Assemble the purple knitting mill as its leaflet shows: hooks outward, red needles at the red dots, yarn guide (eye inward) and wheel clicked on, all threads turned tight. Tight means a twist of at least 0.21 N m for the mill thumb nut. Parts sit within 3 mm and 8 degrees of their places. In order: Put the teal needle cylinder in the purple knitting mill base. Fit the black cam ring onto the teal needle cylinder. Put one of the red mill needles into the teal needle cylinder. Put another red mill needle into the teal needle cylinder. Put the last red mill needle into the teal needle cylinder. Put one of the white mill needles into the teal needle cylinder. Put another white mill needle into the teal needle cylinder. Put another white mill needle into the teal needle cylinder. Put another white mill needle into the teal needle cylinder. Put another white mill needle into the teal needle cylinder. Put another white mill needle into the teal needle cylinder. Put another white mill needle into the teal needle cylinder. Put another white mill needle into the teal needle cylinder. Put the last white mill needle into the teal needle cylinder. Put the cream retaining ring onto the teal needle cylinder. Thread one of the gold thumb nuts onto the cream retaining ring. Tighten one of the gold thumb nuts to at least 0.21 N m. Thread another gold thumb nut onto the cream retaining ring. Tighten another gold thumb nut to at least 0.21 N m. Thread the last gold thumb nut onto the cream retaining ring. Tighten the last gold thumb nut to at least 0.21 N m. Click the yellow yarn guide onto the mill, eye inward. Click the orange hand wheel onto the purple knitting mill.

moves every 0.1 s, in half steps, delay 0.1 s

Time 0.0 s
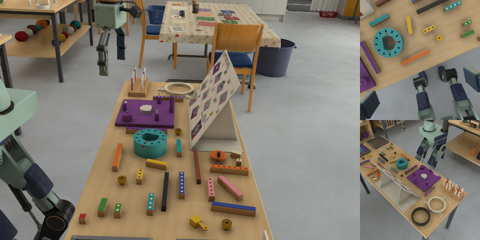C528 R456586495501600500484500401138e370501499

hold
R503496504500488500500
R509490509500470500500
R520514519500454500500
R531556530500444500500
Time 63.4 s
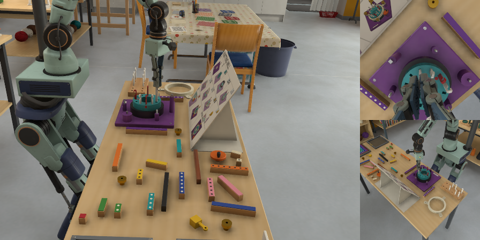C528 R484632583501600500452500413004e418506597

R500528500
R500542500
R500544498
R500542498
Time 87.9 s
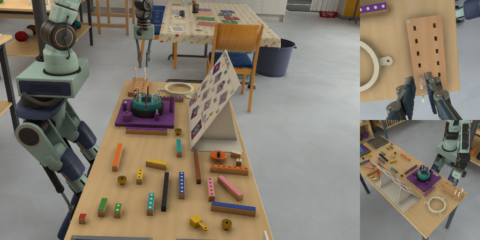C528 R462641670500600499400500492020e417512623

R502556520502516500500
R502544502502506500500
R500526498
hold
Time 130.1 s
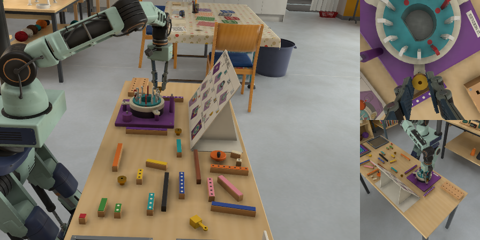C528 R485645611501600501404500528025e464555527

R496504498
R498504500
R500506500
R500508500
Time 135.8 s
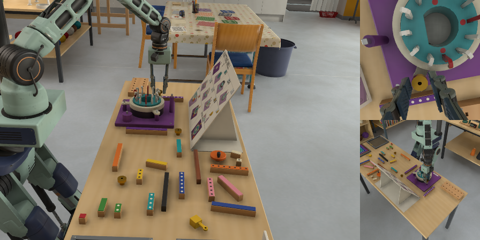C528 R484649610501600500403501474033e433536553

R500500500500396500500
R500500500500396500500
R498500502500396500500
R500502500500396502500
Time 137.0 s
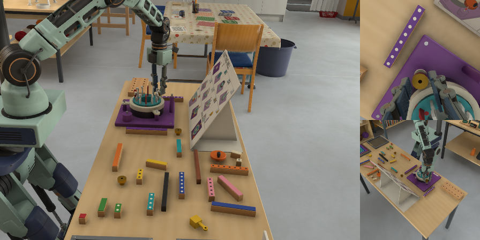C528 R484649611501600501587500450033e448540540

R500500500498396500500
R500500500500396500500
R498502500500396500500
R500502500500394500500e527522479
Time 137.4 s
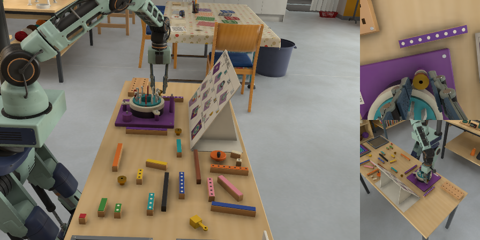C528 R484649611501600501594499535033e452543537

R500500500500396500500
R500500500500396502500
R498500502500396502500
R500502500500394500500
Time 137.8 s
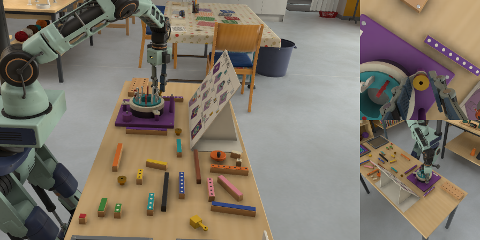C528 R484649611500600501550499587033e457547533

R500500500500396500500
R500500500500394500500
R500500502500396500500
R498500500500396500500e518522486
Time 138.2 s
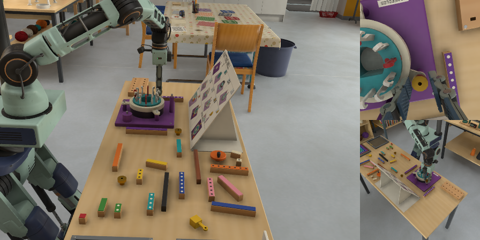C528 R484649611500600500474500596033e460551531

R500500500500396500500
R500502500500398500500
R500500500500420500500
R500500500500460500500
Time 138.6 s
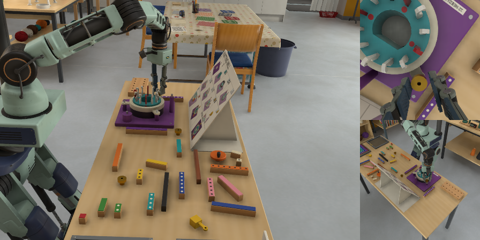C528 R484649611501600500417500555033e463555528

hold
hold
hold
R500500500500500500484
hold
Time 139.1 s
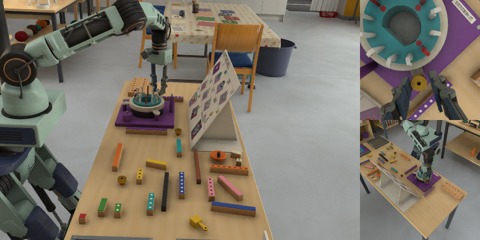C528 R484649611501600500414500552031e464555528

hold
hold
hold
hold
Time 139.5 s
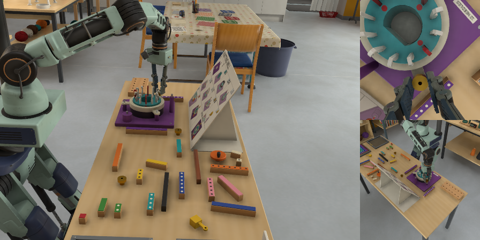C528 R484649610501600500414501552025e464555528

R496500502500524500500
R496500502500566500500e494490503
R496500502500594500500
R496500502500604500500
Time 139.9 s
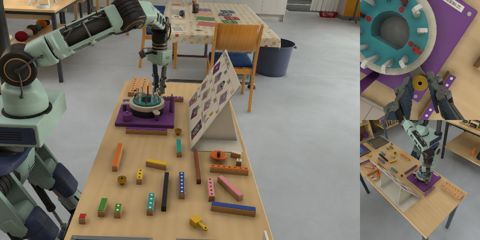C528 R484649611501600500442500581025e462553529

R496500502500606500500
R498500502500604500500
R498500500500606500500e485482510
R498500500500608500500
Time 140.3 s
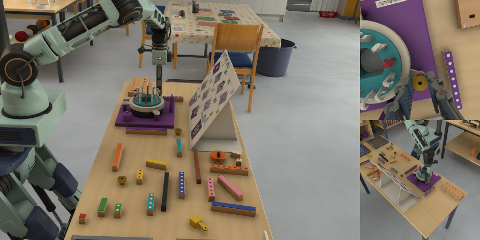C528 R484649611500600500526499596025e459549532

R498500500500608500500
R498500500500606500500
R496500500500604500500
R496500498500604500500e482482512
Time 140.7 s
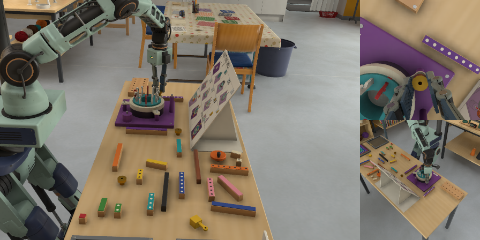C528 R484649611500600501581499558025e455545535

R496500498500606500500
R496500498500606500500
R496500498498606500500
R496500498498606500500
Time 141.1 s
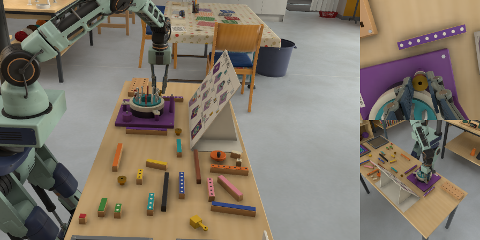C528 R484649611501600501596500473025e450541539

R496500498500606500500
R496500498500604500500e480488516
R496500498498604500500
R496500498498604500500
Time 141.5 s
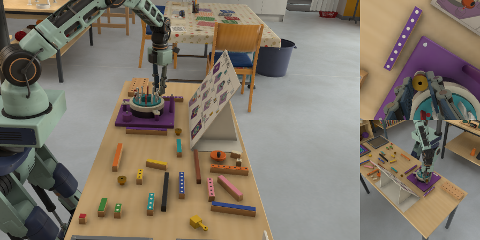C528 R485649611501600501558500418025e446539542

R494500497500606500500
R494500497500606500500
R494500499500606502500
R496500500500606502500
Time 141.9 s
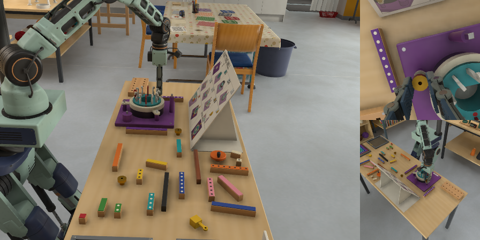C528 R485649611501600501483501401025e441537547

R496500500500606500500e482496518
R496500500500604500500
R496500500500604500500
R496500500500604500500
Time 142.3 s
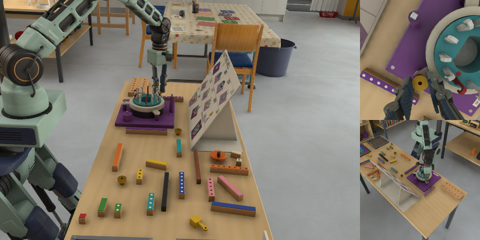C528 R484649611501600500418501443025e436536551

R496500500500606500500
R496500500500606500500
R498500500500604500500
R498500500500606500500
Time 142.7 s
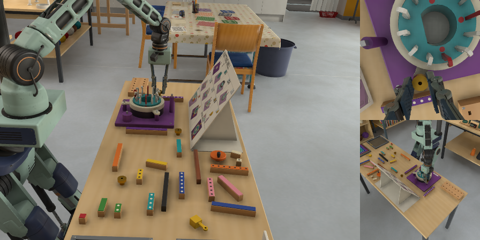C528 R484649611501600500402500517025e431536555

R498500500500582500500
R498500500500538500500
hold
hold
